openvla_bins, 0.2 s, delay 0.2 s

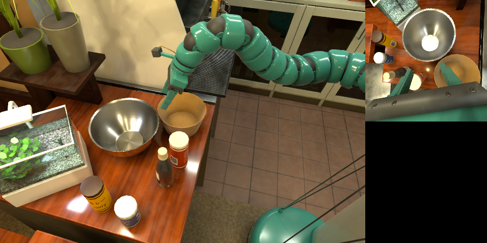R -58 -78 796, -44 63 64, -2 -72 70, 68. Camera 824, 0 -64 -77

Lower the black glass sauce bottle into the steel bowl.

127 147 112 127 114 131 145
